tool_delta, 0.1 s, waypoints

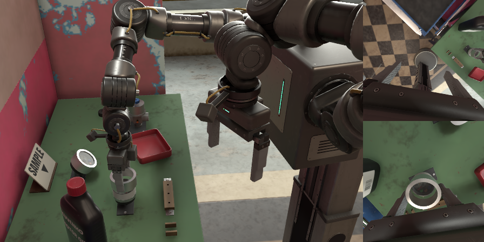R -179 761 879, 0 100 0, 10 0 99, 75. L 91 444 571, 0 100 0, -56 0 83, 110. Base. Camera 862, -1 54 84, 100 1 0

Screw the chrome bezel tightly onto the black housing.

R503499525500500500496 L500500500501501501500 B501500500
